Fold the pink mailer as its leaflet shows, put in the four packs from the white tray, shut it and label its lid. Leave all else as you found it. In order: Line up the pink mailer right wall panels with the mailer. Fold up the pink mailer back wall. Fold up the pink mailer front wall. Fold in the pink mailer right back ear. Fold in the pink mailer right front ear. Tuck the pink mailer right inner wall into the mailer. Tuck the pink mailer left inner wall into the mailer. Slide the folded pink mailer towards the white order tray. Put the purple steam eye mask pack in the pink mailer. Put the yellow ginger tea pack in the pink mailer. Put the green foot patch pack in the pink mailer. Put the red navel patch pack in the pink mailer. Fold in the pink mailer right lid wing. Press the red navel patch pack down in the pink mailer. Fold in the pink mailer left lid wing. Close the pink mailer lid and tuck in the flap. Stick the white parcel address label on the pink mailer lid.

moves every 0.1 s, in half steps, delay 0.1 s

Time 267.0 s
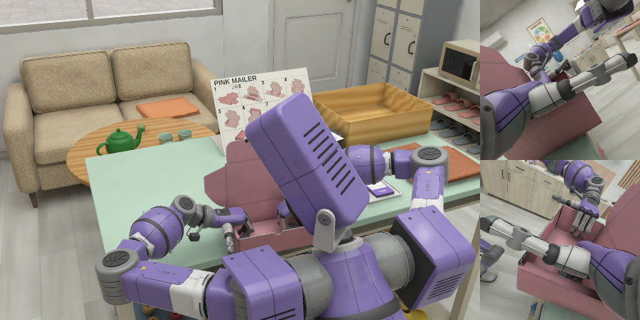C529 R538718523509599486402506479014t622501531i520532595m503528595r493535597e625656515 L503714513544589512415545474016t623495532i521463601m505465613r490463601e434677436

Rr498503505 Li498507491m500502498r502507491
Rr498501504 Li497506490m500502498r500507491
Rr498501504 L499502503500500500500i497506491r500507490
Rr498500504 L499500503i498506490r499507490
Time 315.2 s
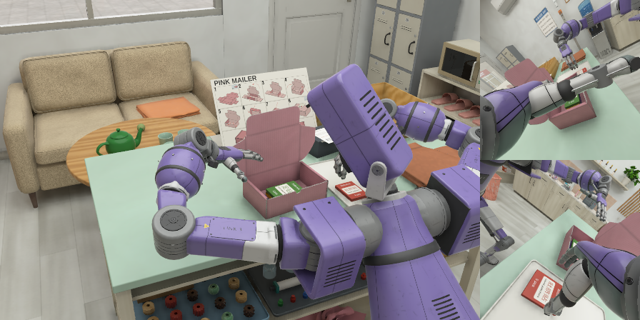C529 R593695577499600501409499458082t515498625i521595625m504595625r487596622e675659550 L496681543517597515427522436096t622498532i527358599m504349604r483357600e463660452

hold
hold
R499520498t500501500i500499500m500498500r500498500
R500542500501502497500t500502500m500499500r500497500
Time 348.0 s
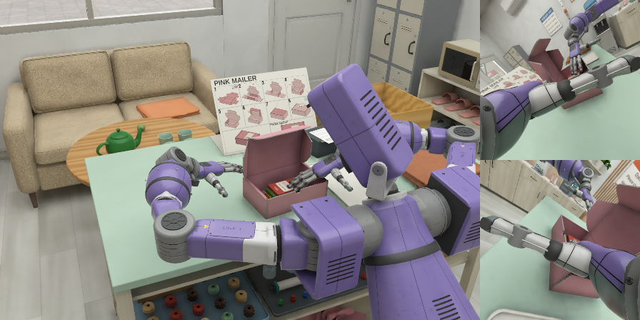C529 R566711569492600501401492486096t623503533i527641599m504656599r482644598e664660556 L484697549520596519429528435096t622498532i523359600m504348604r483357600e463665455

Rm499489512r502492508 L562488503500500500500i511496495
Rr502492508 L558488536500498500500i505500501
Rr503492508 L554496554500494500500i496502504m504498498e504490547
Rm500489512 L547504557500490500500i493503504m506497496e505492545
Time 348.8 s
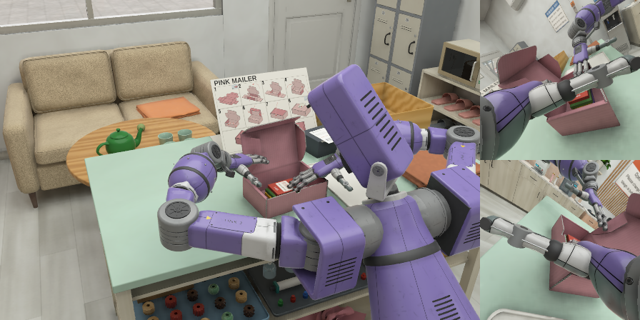C529 R566711569492600501401492487096t623503533i527641599m505656599r483644598e664660556 L505695560519596521436528429096t622498532i527358599m506348603r484357600e464663463

Rm498489512r501491509 Lr496499498
Lr495499498
Rm498489512r500490510 Lr494499497
Rm498489512 Lr494501500
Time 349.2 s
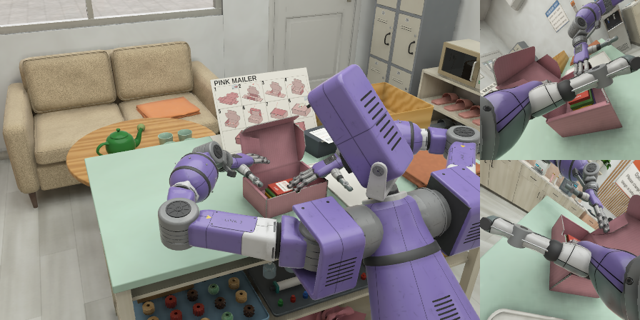C529 R566711569492600501401492486096t623503533i527641599m504656599r483644598e664660556 L505696561518596521436528429096t622498532i526358599m504349605r482355598e464663464

Rr501489510 Lr496503502
Lr498505505
Rm499489512 Lr500504506
Rr502489510 Lr501504505
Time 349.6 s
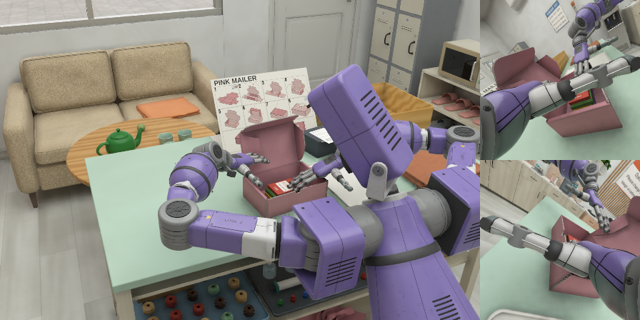C529 R566711569492600501401492486096t623503533i527641599m504656599r482643599e664660556 L505695561518596521436528429096t622498532i526358599m504349605r481357599e464663464

Rm500489512r503490509 Lr503504505
Rr503491509 Lr503503503
Rm500489512r503492508 Lr502500500
Rm500489512 Lr499497496
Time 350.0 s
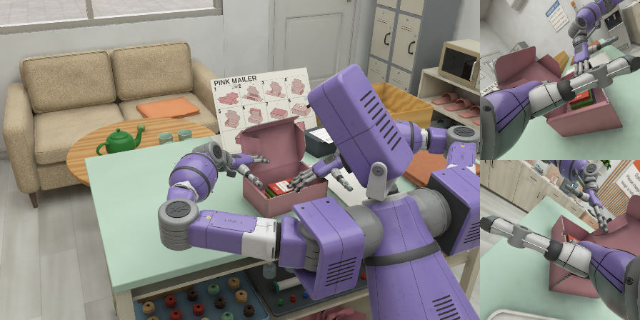C529 R566711569492600501401492486096t623503533i527641599m504656600r483644599e664660556 L505696561519596521436528429096t622498532i526358599m504349605r485360603e464663464

Rm500489512 Lr496495494
Rr502491509 Lr493495493
Rm499489512 Lr491494492
Rr501490510 L497502504r490496494
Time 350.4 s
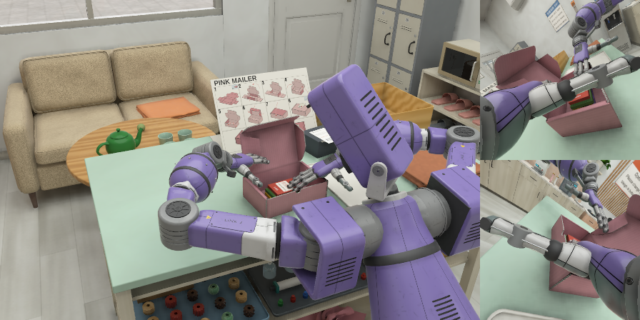C529 R566711569492600501401492487096t623503533i527641599m505656599r483644599e664660556 L505696561518596521436528429096t622498532i526358599m504349605r483356598e464663464

Rm498489512r501489510 Lr492499499
Rr500490510 Lr497504505
Rm498489512 Lr501504506
L496502502r506508509
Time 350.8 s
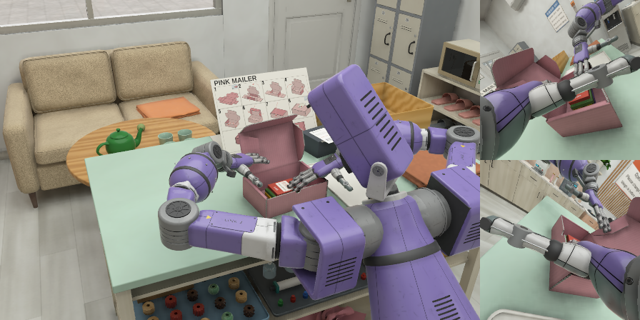C529 R566711569492600501401492486096t623503533i527641599m504656599r482644599e664660556 L505696561518596521435528429096t622498532i526358599m504349605r478354596e464663464

Rr501492508 L495502498r509510510
Rr502493506 L490500489498502501500r509505505
Rr502495505 L475494468498510501500r505502501
Rm500489512 L457490450497514499500r498496496
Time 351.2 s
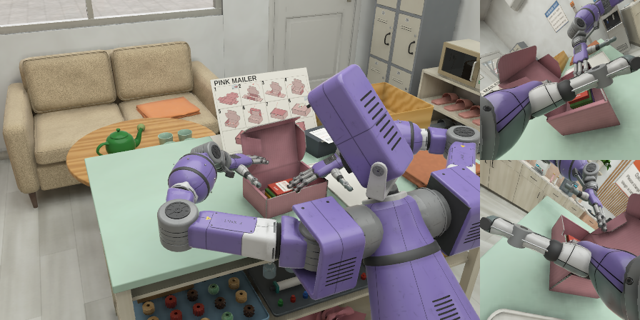C529 R566711569492600501401492486096t622503533i527641599m504656599r482644598e664660556 L504695559518596521434528430096t622498532i526358599m504349605r489362605e464663463

Rm500489512r502492508 L444490446499512498500r490495494
Rr502491509 L443496453500508500500r490493493
Rm500489512r502490510 L452498466r496498497
Rr502489510 L468500480497502499500r501500500
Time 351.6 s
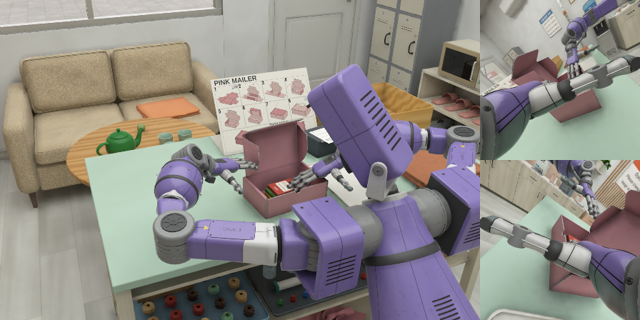C529 R566711569492600501401492486096t622503533i527641599m504656599r483644598e664660556 L493693548520596520429528435096t622499532i526358599m504349605r480355598e463664454

Rr502489510 L482502491r502502502
Rm499489512r502489510
Rr501490510
Rr501491509
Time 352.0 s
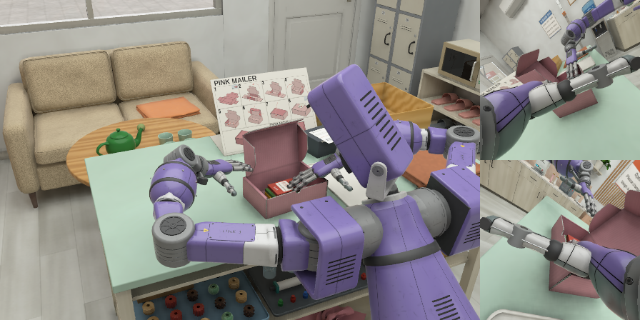C529 R566711569492600501401492486096t622503533i527641599m505656599r483643599e664660556 L490693546521596519429528435096t622499532i526358599m504349605r482357599e463665452

Rm498489512
Rr501490510
R504516500m498489512r501489510 L493498495
R505504502r501490510 L482492482502500499500
R506484504r501491509 L467482465503500496500
R510460506499498485500m499491510r501492508e486466503 L452472450502500495500
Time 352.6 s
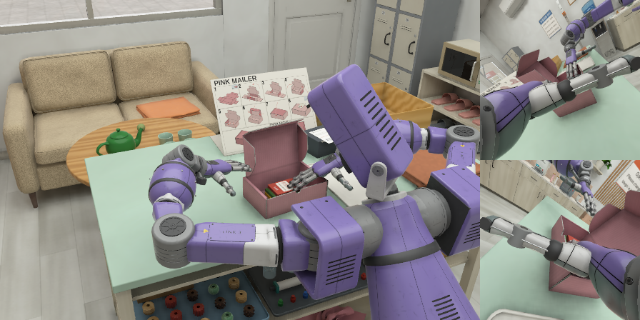C529 R566710569493600501401493486096t622503533i527641599m504655601r483642600e664660556 L488692544521596519429528435096t622499532i526358599m504349605r482357600e463665450

R523442511499498489500m500494506r500497502 L460452469495498489500
R541430520498500496500m501501498r500504495 L480430510487496482500
R564444533497500504500m501504495r499507493 L500416549478496475500
R581466545497500508500 L509410567476496474500e508464606
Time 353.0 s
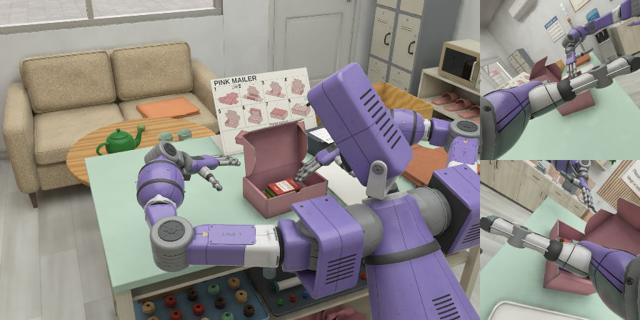C529 R571699571498600500401498485096t622503533i527641599m503647609r483637605e665655555 L481683539528595516433532433096t622499532i526358599m504349605r482357600e463662448

R591484548498500510500r500503497e534512483 L514414569474494475500e519456605
R594486549497500513500e556514465 L522416565477494476500
R577488555498500514500m500501499 L544442561485496483500
R546496564498500514500 L572480553493498495500
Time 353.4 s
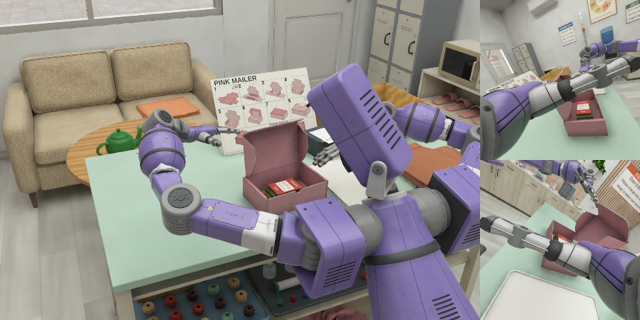C529 R588693581490599498402490485096t622503533i527641599m504650605r483642600e677658548 L484664552546589501441531426096t622499532i526358599m504349605r482357600e466655470

R508504579498498514500 L590500551e513492525
R477512588498496514500 L596506548e512492528
R458512590497496513500 L595506546e513494527
R447508591498498510500 L595508546e517494538
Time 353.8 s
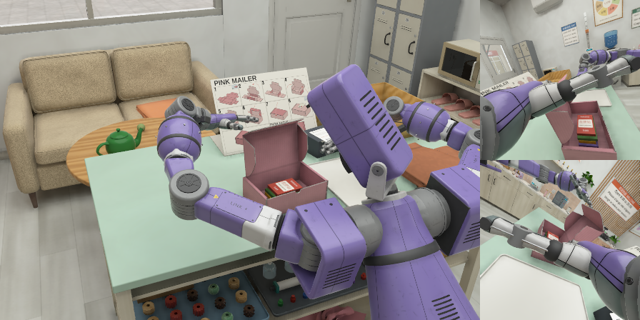C529 R592693596479598496404478484096t622503533i527641599m504651604r483643600e673661551 L501661563548588499442530424096t622499532i526358599m504349605r482357600e470652479

R443506587 L578506539
R441506583501500502500 L556504528
R449504568501500502500 L530502516
R463504541
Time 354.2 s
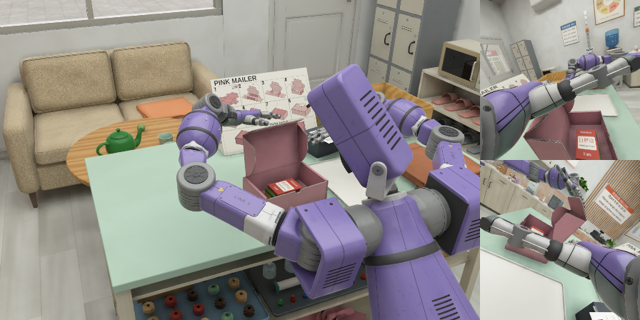C529 R581695615474596494405473482096t622503533i527641599m504651604r483643600e650662562 L518662571548588498442530424096t622499532i526358599m504349605r482357600e473651486

R479502520503502501500
R491500509
R497500504 L502500499
hold
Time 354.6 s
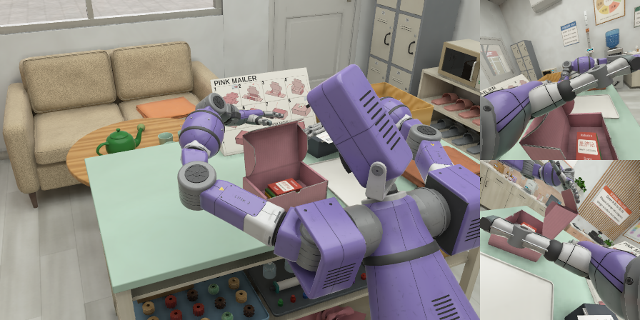C529 R575695620472596495406472483096t622503533i527641599m504651604r483643600e638662564 L519662572548588499442530424096t622499532i526358599m504349605r482357600e474651486

hold
hold
hold
R502500499 L500498500
hold
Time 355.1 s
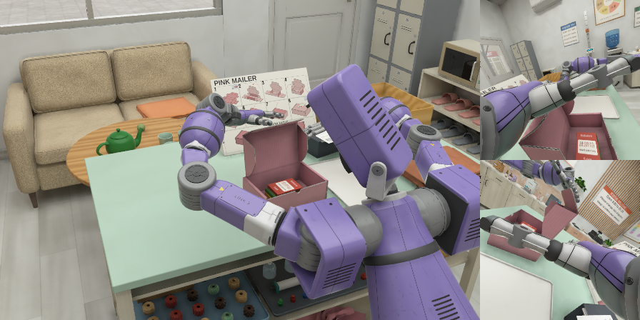C529 R575695621473596495406472483096t622503533i527641599m504651604r483643600e638662564 L520662572548588499442530424096t622499532i526358599m504349605r482357600e473651486

hold
hold
Rr501493506
Rr502489510
Rr503488510
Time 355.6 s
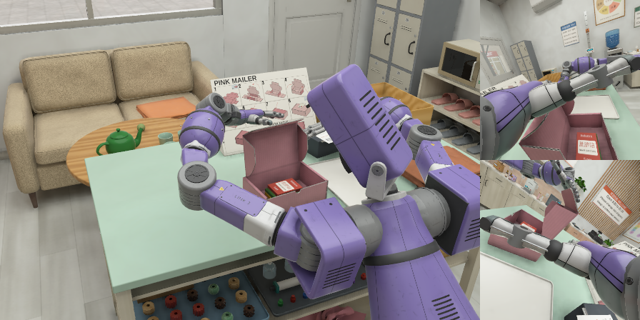C529 R575695620473596495405472483096t622503533i527641599m504651604r484639603e638662564 L520662572548588499442531424096t622499532i526358599m504349605r482357600e474651486

Rr501488509
Rr500487508
Rr500487507
Rr500486506
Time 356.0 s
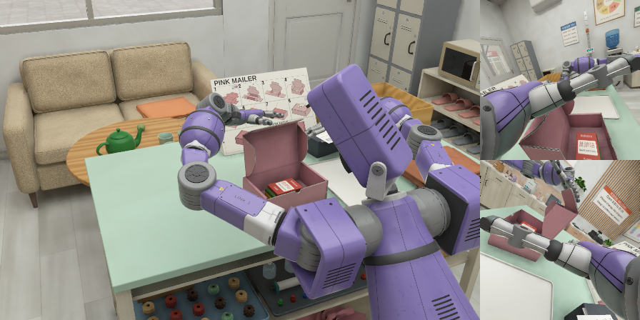C529 R575695620473596495405472483096t622503533i527641599m504651604r485622615e638662564 L520662572548588499442531424096t622499532i526358599m504349605r482357600e474651486

Rr501486505
Rr501486505
Rr501486504
Rr501486503
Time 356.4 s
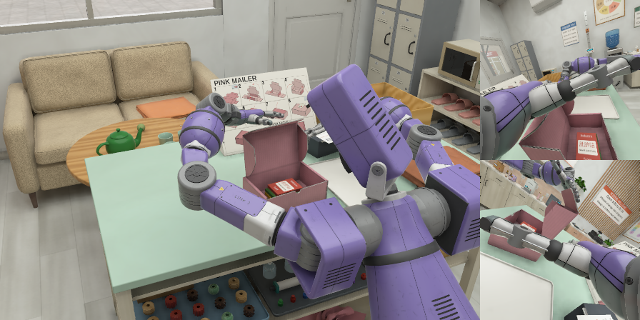C529 R575695620473596495406472483096t622503533i527641599m504651604r486605622e638662564 L520662572548588499442531424096t622499532i526358599m504349605r482357600e474651486

Rr501487502
R497498499r501490500
R483500493500496500500r500493499 L501502497
R463500485500494500500r500495499 L502506495
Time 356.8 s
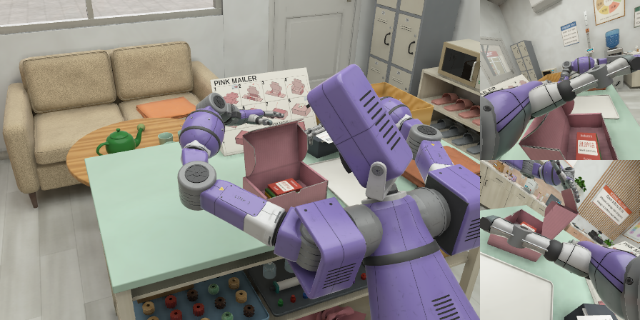C529 R575695620473596495406472483096t622503533i527641599m504651604r487589624e638662564 L520662572548588499442530424096t622499532i526358599m504349605r482357600e474651486

R434502475500490500500r500495499e467494501 L502510495
R411502466500486500500r500495499 L504514494
R398502457500484500500r500496498 L504516491
R401506454500484500500 L504516491
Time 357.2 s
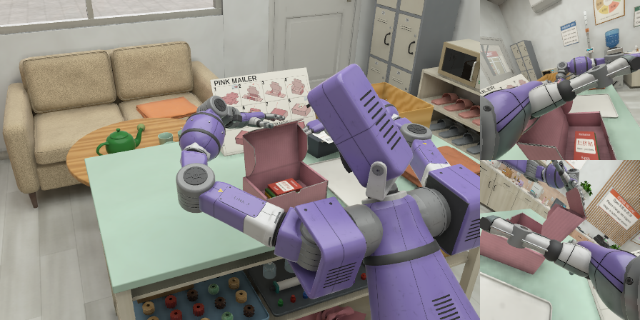C529 R560695614473596493407472475096t622503533i527641599m504651604r487582623e631662564 L520664571548588499442531424096t622499532i526358599m504349605r482357600e473652485

R401504449500484500500 L506516490
R410504449500484500500 L505516488
R439506455500484500500e462498495 L512514474504500503500
R470510463500482500500 L521514458510502506500
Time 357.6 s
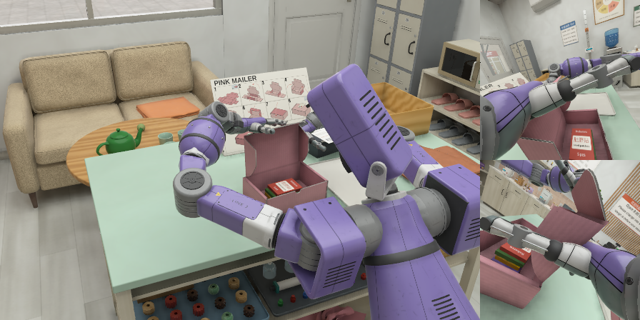C529 R541696603474596489411472464096t622503533i527641599m504651604r487581621e618663563 L522668568548588499442531424096t622499532i526358599m504349605r482357600e471654483

R496508475501484502500 L527520446519504515500i500501501e479502445
R503506483500486500500t499497498 L525528443525506523500i500502502m501501501e478500439
R505504488 L524536441530506529500i500501501m502500500e481500436
R506502490 L521542444530506528500m503500499r501500501e485504438
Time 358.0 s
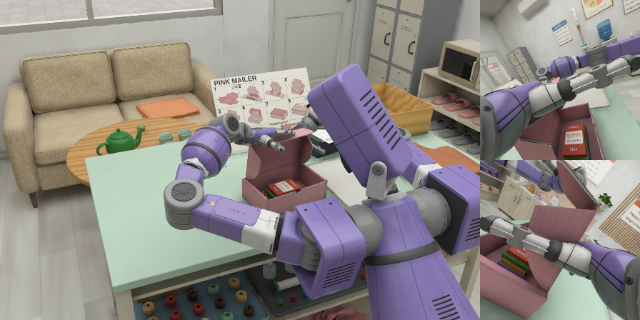C529 R539698598476596487415472454096t622501531i527641599m504651604r487581621e615663563 L526673558536592512437534431096t622499532i526359600m504348604r482357599e467655472

R512504485 L523544448519506520500m503500499r501501502
R513506478t500500501 L526544449509504509500m502501500r502503504
R514510475t500501501 L526546453502502504500m500503503r502504505
R514514475 L521546458m498502502r502502502
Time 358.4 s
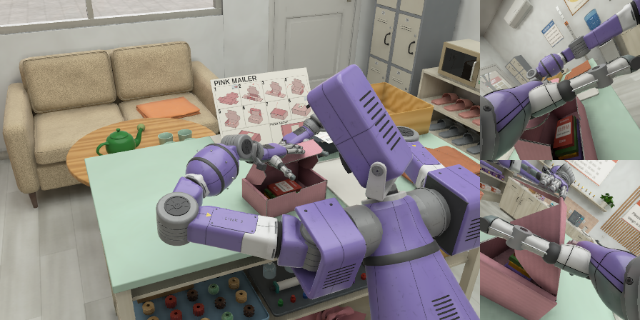C529 R542699595476596487415473454096t622500531i527641599m504651604r487581621e622664564 L531682547526594524431535437096t622499532i526359600m507348603r483355598e464657460

R511514481 L516538470r501498497
R507510487 L510526479m498500500r500496495
L506514490m499499500r498496495
Lr497496495
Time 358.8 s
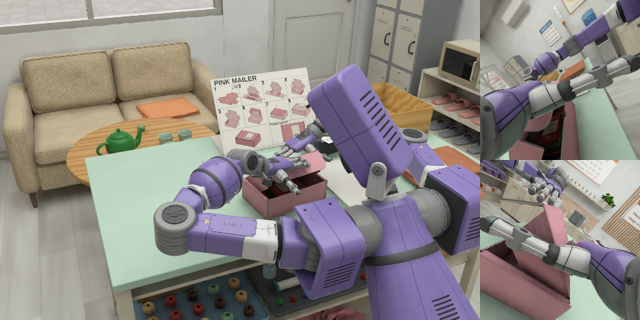C529 R544701591476596487415473454096t622501531i526642599m504651604r487581621e629665564 L534688541525594524430535437096t622499532i526359600m504350604r484353596e463659455

Lr496497495
Ri501499501 Lr497497495
Ri502498502 Lm500502502r498497495
R498502496500498500500i503498503 L501500497m501503502r500497495
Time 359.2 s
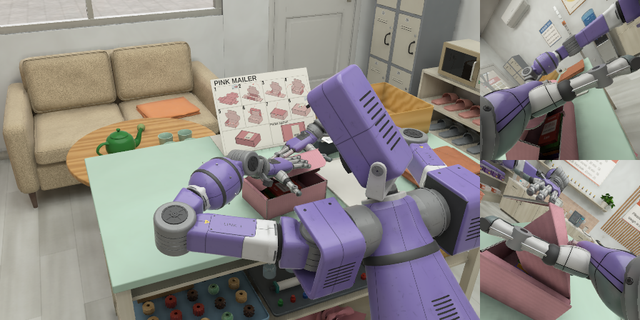C529 R544701591476596487415472455096t622501531i526642599m504651604r487581621e629665564 L534689541525594523430535437096t622499532i526359600m504348604r480350592e463660455

R496504493500494500500i503497503 L504500491500498500500r502500500
R496504491500492500500i504497503 L511500481500496500500m501502502r502502503
Ri503498502 L515502472500496500500r502502504
Ri503497502 L518510469500496500500m500500501
